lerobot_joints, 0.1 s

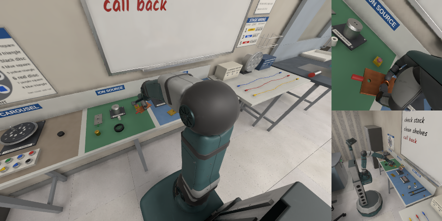R joints 0 2 118 22 0, 555 17 80, 2 0 -100, 100 1 2, 4, tips 19 32 108, 18 59 109, 6 44 63. Torso joints 460. Base. Head -27 44. Camera 13 135 566, 64 -33 -69, -46 -89 0
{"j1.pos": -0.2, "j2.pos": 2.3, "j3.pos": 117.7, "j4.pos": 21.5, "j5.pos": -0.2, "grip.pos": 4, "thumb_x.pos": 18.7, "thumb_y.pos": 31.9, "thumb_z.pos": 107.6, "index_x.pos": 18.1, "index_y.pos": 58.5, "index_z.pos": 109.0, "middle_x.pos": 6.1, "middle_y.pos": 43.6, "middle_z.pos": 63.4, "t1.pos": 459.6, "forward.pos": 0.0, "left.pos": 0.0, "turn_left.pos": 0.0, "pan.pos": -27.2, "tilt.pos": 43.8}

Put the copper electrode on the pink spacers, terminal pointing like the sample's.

{"j1.pos": 6.1, "j2.pos": 3.4, "j3.pos": 114.7, "j4.pos": 23.3, "j5.pos": -1.2, "grip.pos": 0, "thumb_x.pos": 20.0, "thumb_y.pos": 53.6, "thumb_z.pos": 93.6, "index_x.pos": 23.3, "index_y.pos": 36.8, "index_z.pos": 93.1, "middle_x.pos": 6.1, "middle_y.pos": 44.4, "middle_z.pos": 62.8, "t1.pos": 459.7, "forward.pos": 0.1, "left.pos": 0.0, "turn_left.pos": 0.0, "pan.pos": -27.2, "tilt.pos": 43.8}
